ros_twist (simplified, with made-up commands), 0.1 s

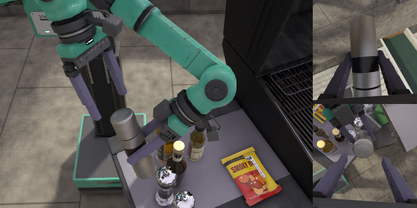R 508 148 451, 30 26 -92, 82 -56 11, 70. L 551 192 333, 20 -71 -68, 95 -4 31, 49. Camera 865 229 906, -61 2 -80, 3 100 0

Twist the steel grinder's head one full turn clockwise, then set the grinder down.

right_twist: {linear: {x: 0.000, y: 0.000, z: 0.000}, angular: {x: 0.03, y: 0.01, z: 0.00}}
right_gripper: {position: 0.067}
left_twist: {linear: {x: 0.004, y: -0.007, z: -0.001}, angular: {x: -0.01, y: -0.01, z: -0.04}}
left_gripper: {position: 0.039}
